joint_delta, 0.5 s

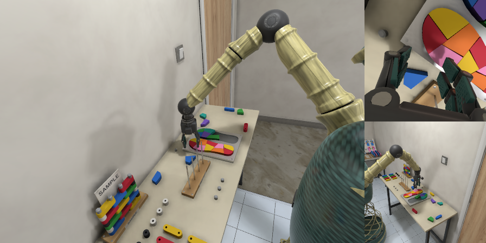R joints 138 16 25 105 -40 -47 97, 726 -135 75, -1 -1 -100, -84 -54 1, 60. Torso joints 515. Base. Camera 209 487 730, 57 -63 -53, -79 -61 -12

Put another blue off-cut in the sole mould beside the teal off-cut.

R518408483507598546736504 B500500500
